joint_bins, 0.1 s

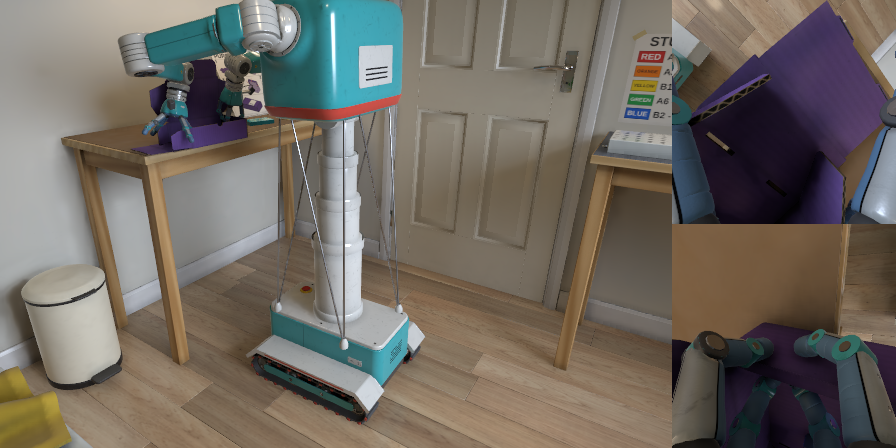R joints 72 21 -72 93 -131 90 135, 487 -28 853, 39 -5 -92, -57 77 -28, 12, tips 0 -20 119, 20 0 121, 0 5 118, -5 0 119. L joints 71 41 -76 89 -111 95 151, 485 229 827, 2 31 -95, 3 95 31, 126, tips 0 93 109, 98 0 107, 0 -100 105, -95 0 109. Torso joints 427. Base. Camera -737 1162 1133, 50 -78 -38, -84 -54 0

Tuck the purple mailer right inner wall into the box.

127 129 129 128 130 126 126 97 128 119 130 142 128 131 128 145 130 109 128 131 128 128 128 128 128 128 128 255 128 128 128 128 128 128 128 128 128 128 128 128 128 128 128 128
